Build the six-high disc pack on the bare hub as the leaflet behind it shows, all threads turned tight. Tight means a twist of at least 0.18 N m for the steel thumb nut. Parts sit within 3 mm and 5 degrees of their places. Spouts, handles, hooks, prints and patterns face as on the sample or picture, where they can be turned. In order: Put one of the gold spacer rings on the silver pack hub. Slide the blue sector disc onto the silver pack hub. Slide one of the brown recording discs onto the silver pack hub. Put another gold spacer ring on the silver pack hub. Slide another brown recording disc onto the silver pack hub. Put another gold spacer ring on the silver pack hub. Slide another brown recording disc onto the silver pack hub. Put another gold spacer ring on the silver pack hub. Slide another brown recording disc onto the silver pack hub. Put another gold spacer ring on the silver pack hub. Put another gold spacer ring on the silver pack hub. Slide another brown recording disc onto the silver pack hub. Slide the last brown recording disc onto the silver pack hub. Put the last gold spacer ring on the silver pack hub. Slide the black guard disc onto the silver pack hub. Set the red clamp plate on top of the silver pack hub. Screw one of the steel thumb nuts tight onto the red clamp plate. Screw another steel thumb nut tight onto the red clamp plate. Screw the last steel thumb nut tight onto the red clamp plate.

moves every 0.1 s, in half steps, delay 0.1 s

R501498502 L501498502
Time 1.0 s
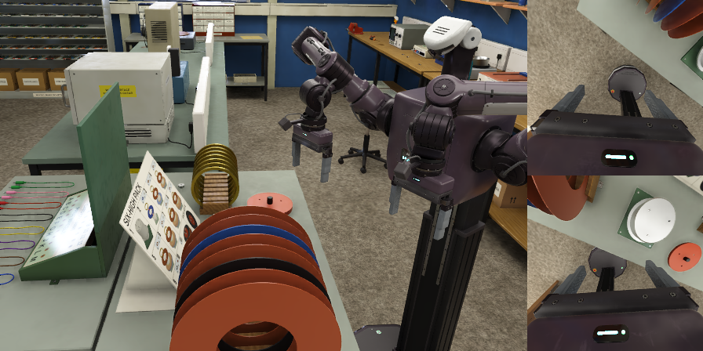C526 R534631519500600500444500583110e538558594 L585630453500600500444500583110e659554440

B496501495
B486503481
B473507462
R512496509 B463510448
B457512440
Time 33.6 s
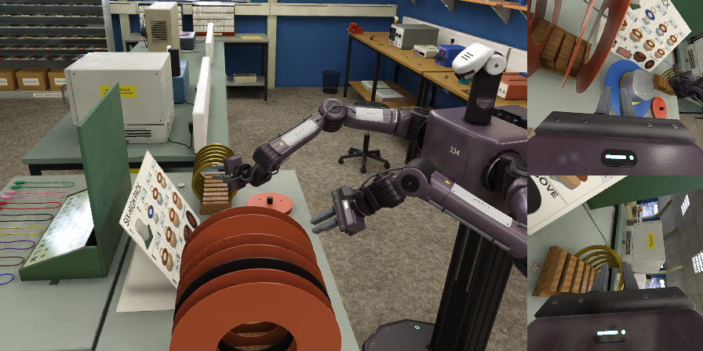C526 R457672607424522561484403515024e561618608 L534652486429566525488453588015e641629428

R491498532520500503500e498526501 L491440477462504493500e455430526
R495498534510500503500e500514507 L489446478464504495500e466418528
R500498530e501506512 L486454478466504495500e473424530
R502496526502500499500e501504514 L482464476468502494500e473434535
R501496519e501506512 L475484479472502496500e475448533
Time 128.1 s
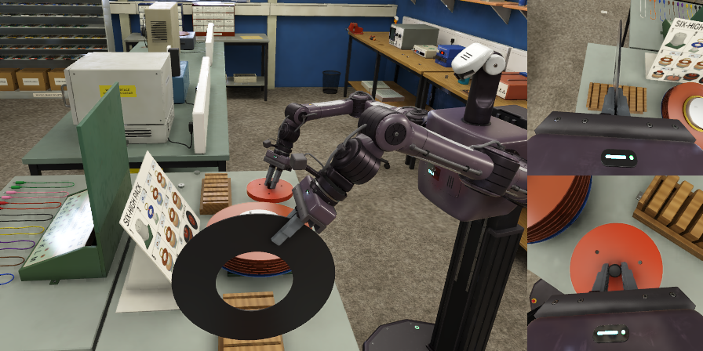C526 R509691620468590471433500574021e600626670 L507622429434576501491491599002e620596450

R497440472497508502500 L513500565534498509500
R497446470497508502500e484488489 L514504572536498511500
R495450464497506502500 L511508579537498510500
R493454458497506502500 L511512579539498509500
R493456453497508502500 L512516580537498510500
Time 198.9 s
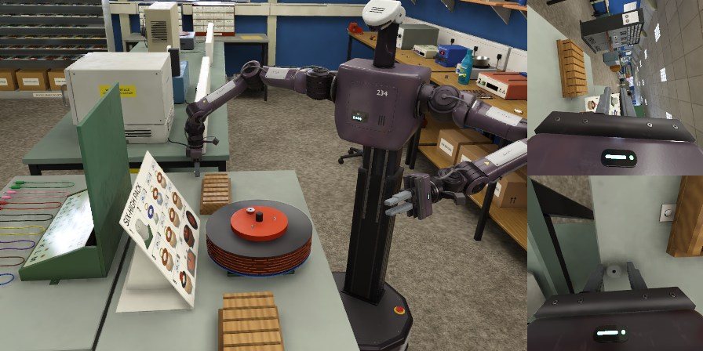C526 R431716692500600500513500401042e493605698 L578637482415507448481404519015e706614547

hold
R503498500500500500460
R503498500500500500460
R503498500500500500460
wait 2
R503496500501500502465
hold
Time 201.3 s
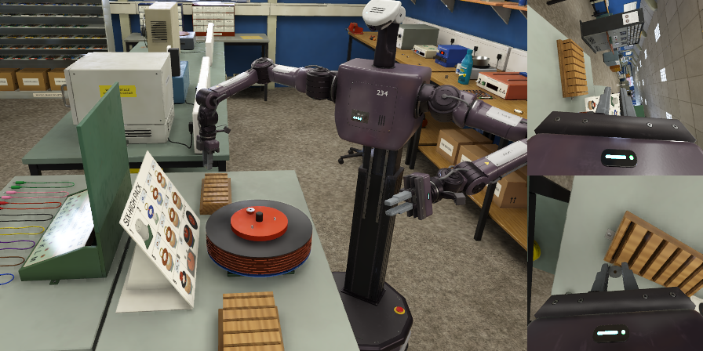C526 R447695663496600499562502421023e503604709 L578637482415507448481404519015e706614547

R547478413500462503500
R550480416500462503500
R550480413500462503500
R549482411500464503500
R549482411500464503500
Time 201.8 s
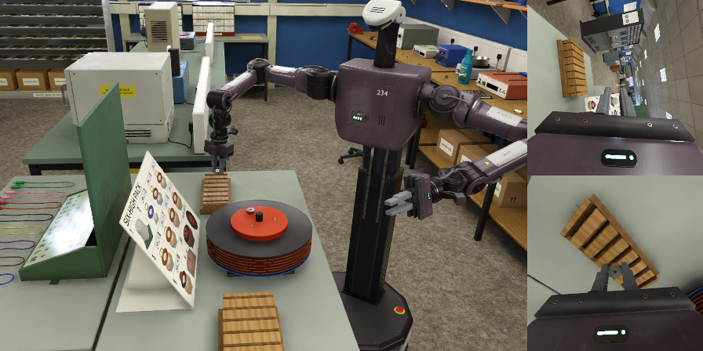C526 R460690639494600497586504449023e498603705 L579637482415507448481404519015e706614547

R550482413500462503500
R550480413498462504500
R550480413498462504500
R550480413500462503500
R550482413500462503500
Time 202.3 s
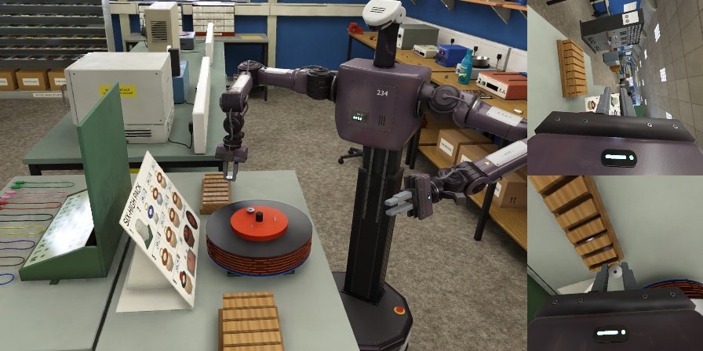C526 R473685614492599494598507482023e489603692 L579637482415507448481404519015e706614547

R550482413500462503500e468492419 Le499504498
R550480413500462503500
R549478411498462504500
R553482414500462503500e484474408
R553480414500462503500e492452402
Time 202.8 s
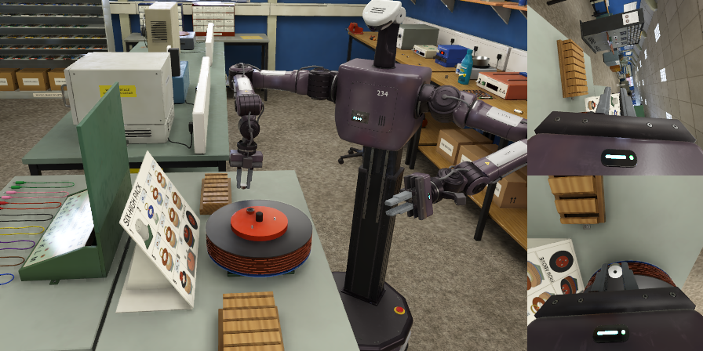C526 R487680590492599491598510519023e481602670 L579637482415507448481404519015e706614547

R550478413500462503500e500442403
R549480414500462503500e512440399
R547478415501462502500e521446400
R545478417503464500500e526464401
R545478419506464498500e532476402
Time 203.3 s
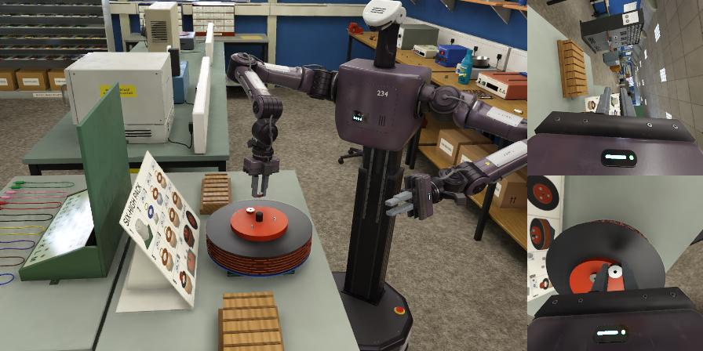C526 R500675565493599489584511553023e483587643 L579637482415507448481404518015e706614547

R543478421509464496500e539480401
R538480430511468494500e548472410
R530482443509472496500e552472419
R519486461508480497500
R512492479505488496500
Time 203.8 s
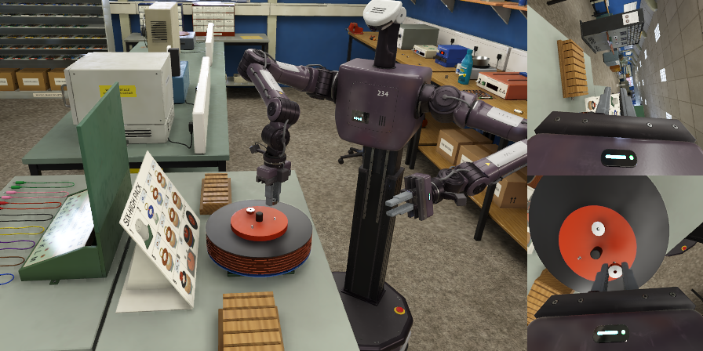C526 R511670545499600498564503577023e494579618 L579637482415507448481404518015e707614547

R505500494
R500506500500498500500
R498508501
R501506502
R501504502500500500500
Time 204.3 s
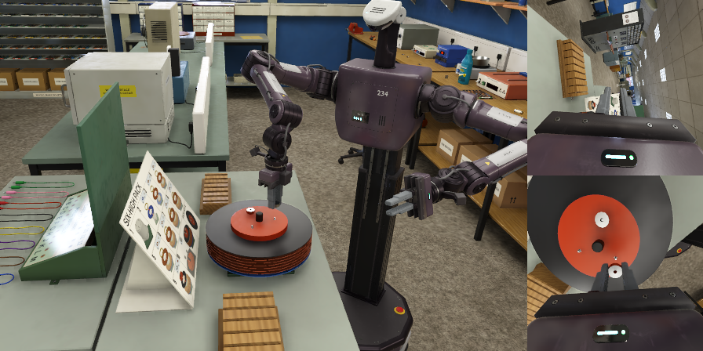C526 R512671543500600500561500579023e497579614 L579637482415507448481404519015e707614547

R500500503
hold
hold
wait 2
R498500507
hold
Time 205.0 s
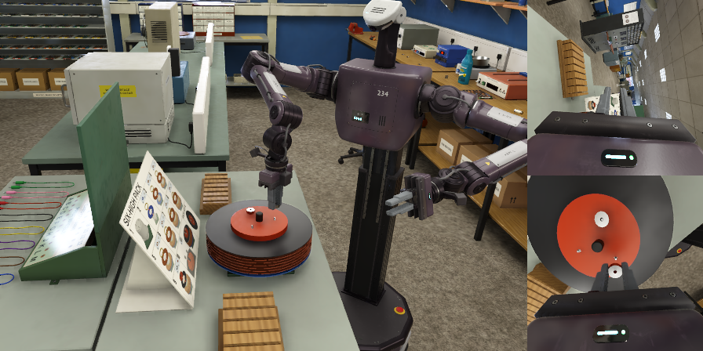C526 R512671543500600500561500579023e497579613 L579637482415507448481404519015e707614547

hold
R498498504
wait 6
R500500503
R500506503
R501514504
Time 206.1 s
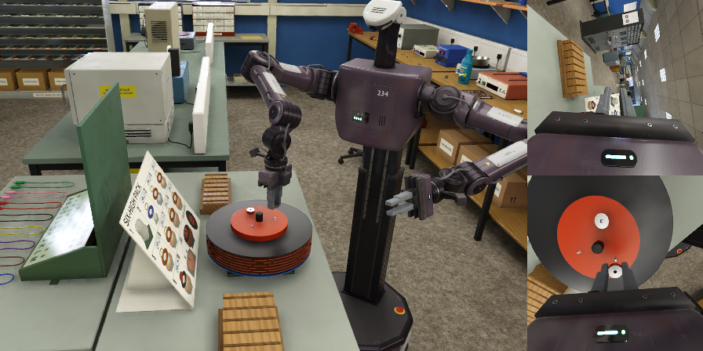C526 R511672544500600500561500579023e497580614 L579637482415507448481404519015e707614547

R502524503
R502530503
R500528503
R500522503
R501516504
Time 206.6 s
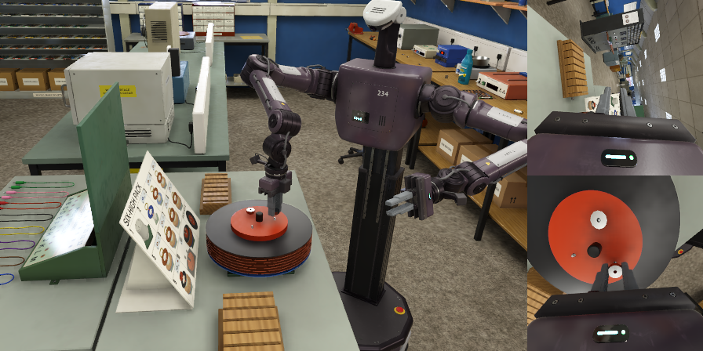C526 R512678543500600500561500579023e497583612 L579637482415507448481404519015e707614547

R501512504
R500508503
hold
R501502502
hold
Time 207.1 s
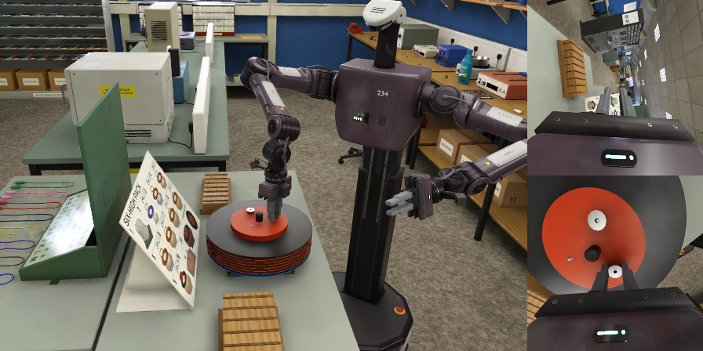C526 R511682544500600500561500579023e497585612 L579637482415507448481404519015e707614547

R501498502
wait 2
R503500500500506500500
R503500500500518500500
R503500500499554498500
R503500500499590498500
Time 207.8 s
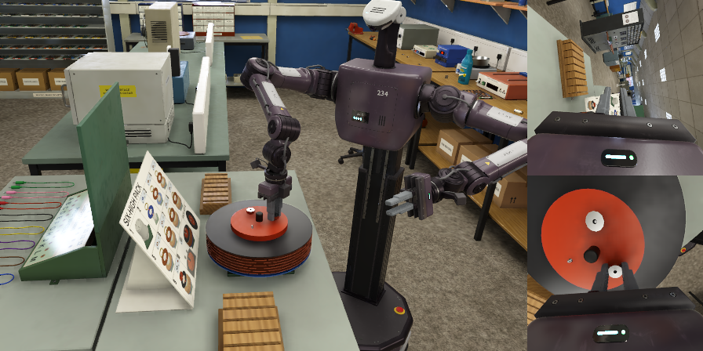C526 R511682544500600500566500575023e497585612 L579637482415507448481404519015e707614547

R503500500500606500500
R502500499500610500500e500508497
R502500499499610498500e504500495
R500502497498610501500e505498494
R499502498498610501500e504502495
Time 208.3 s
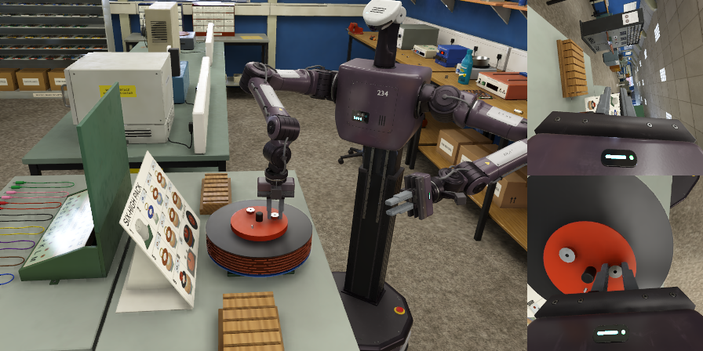C526 R512682544500600500599500490023e496589612 L579637482415507448481404519015e706614547

R499502498498610501500e502504496
R497502500498612501500e502504496
R497502500498612501500e504500495
R496502501500610500500e502504496
R496502501500610500500e502502496
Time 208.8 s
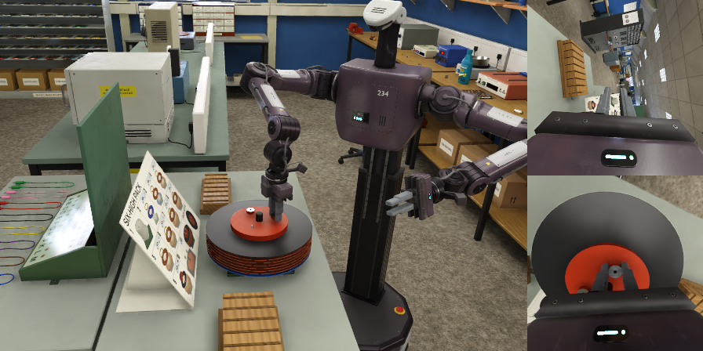C526 R513682544500600500541500409023e496588612 L579637482415507448481404519015e706614547

R496502501500610500500e502504496
R495502504500610500500e504502495
R495502504501612502500e502504496
R496502505501612502500e502504496
R496502505500610500500e502504496
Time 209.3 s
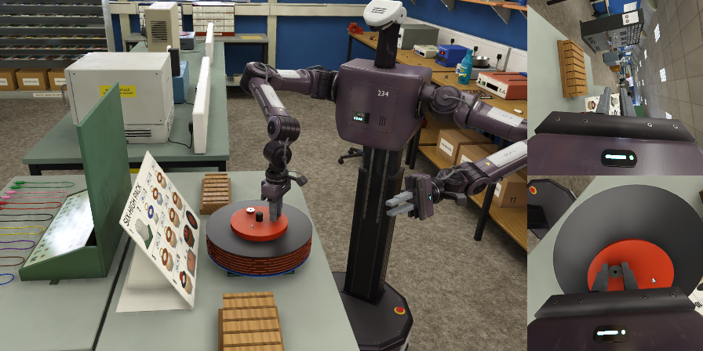C526 R512682543500600500443500418023e496589612 L579637482415507448481404518015e706614547

R498502507500610500500e504502495
R498502507500610500500e502502496
R498502507500610500500e502502496
R500502507502610499500
R500502507502610499500
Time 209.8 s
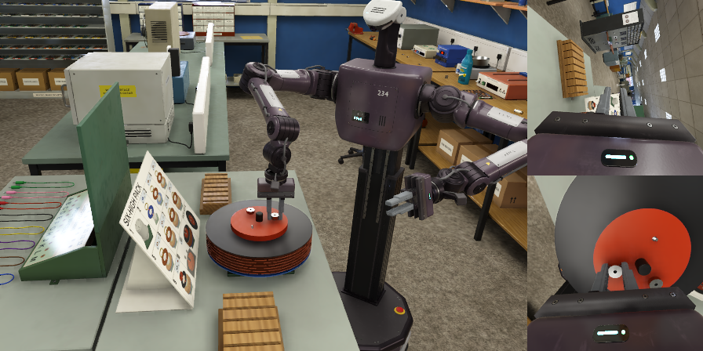C526 R512682543500600499400500509023e495588612 L579637482415507448481404519015e707613547

R500502507500610500500e502512493
R503502508502602499500e505498494
R503502508502564499500
hold
hold
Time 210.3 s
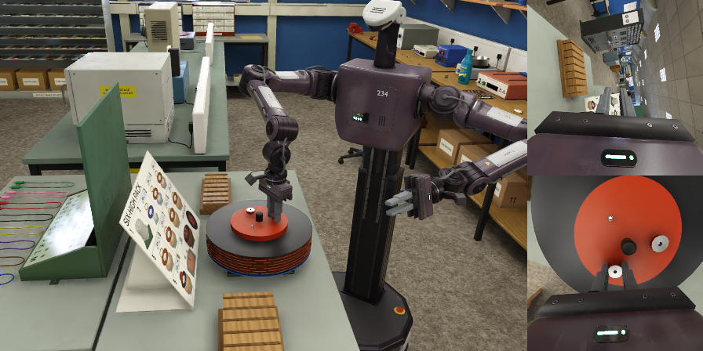C526 R511682543500600500445500583023e495591612 L579637482415507448481404519015e707614547

hold
R504502505502494499510
R504500505502482499508
R505500506500446500500
R505500506500412500500
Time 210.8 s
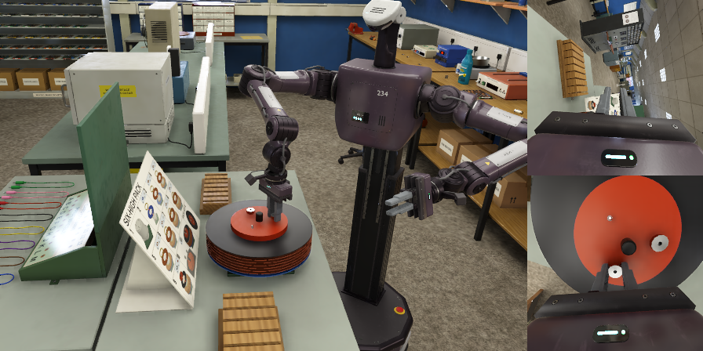C526 R511682543500600500441500581023e495590612 L579637482415507448481404519015e707614547

R505500506502396499500e511478492
R499500506500394500500e514474489
R498498504500396500500
R498500504500396500500
R498500501500394500500e516478488
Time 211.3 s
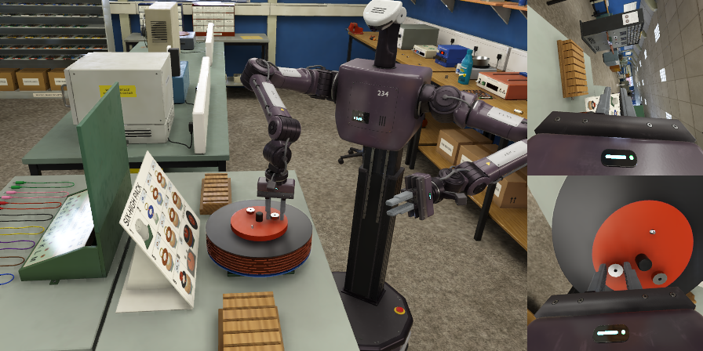C526 R512682543500600500400500501031e497585611 L579637482415507448481404519015e707614547

R500498503500394500500
R501498504500396500500e510490493
R500498503500396500500
R498498504500396500500e504502495
R500498503498396501500e499506498
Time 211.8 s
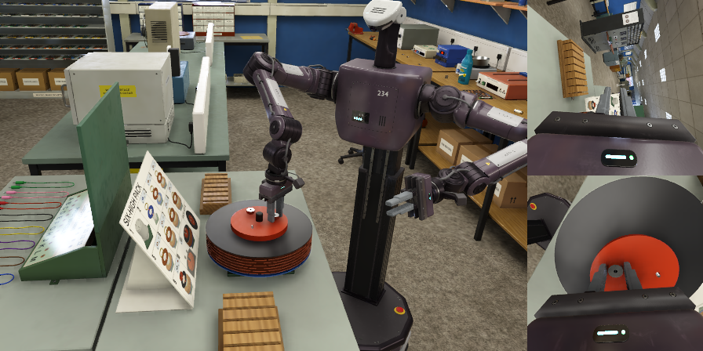C526 R512682543500600501446501416031e500580610 L579637482415507448481404518015e707614547

R500500503500396500500e500504497
R500498503500394500500e500504497
R500500503500394500500
R500500503500396500500e502504496
R500498503500396500500
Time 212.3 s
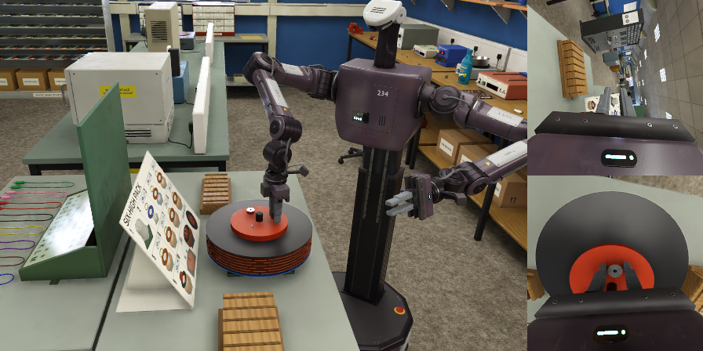C526 R512682543500600500542500409031e500580610 L579637482415507448481404519015e707614547

R498498504499394498500e502502496
R500498503499394498500e499506498
R498500504500396500500
R500500503500396500500e504502495
R501498502500394500500e500506497
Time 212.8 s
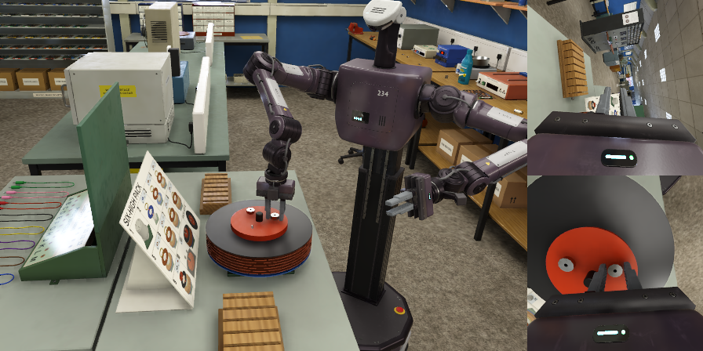C526 R512682543500600500599500486031e500579610 L579637482415507448481404519015e707614547

R501500504500396500500e500506497
R500498503500396500500e500504497
R498498504500394500500
R498498504499394498500e500504497
R501498502499396498500
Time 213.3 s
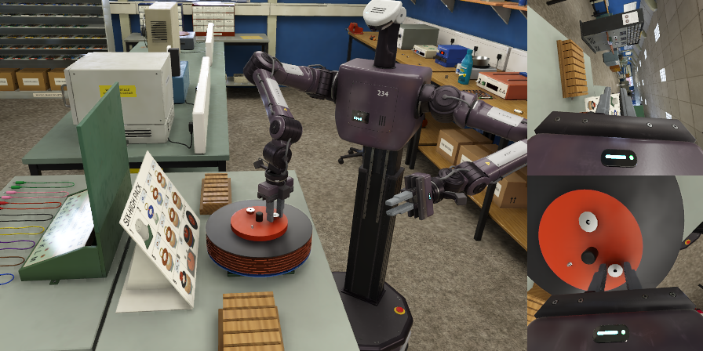C526 R512682543500600500565500576031e500579610 L579637482415507448481404519015e707614547

R500500503500396500500
R500498503500394500500
R501498504500402500500
R501498504500440500500
R500498503500480500500
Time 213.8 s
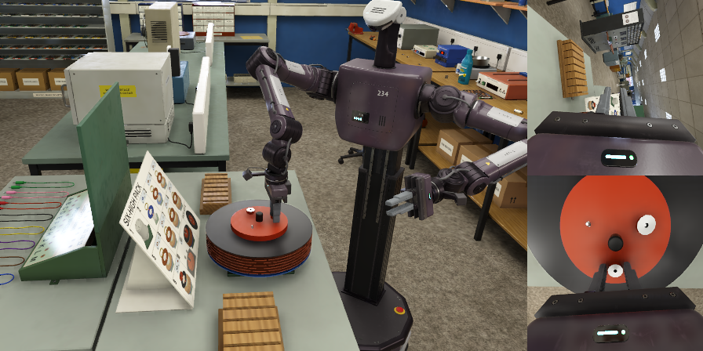C526 R512682543500600500468500595031e503575609 L579637482415507448481404519015e707614547

hold
hold
R498500504500504500469
R498500504500510500500
R500500503500520500500
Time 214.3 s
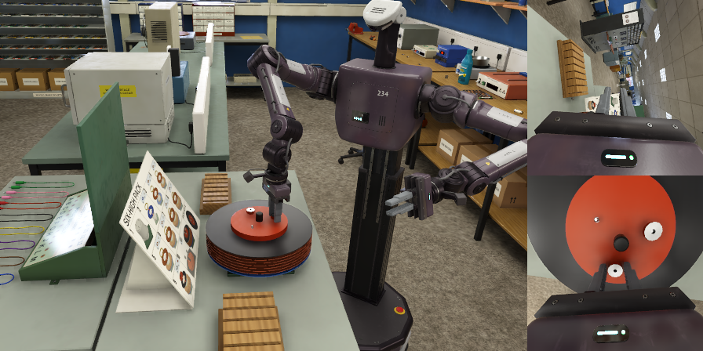C526 R512682543500600500465500594031e503575609 L579637482415507448481404519015e707614547

R500498503500536500500
R500498503498566501500
R500498503498594501500
R500498503500606500500
R500498503500608500500
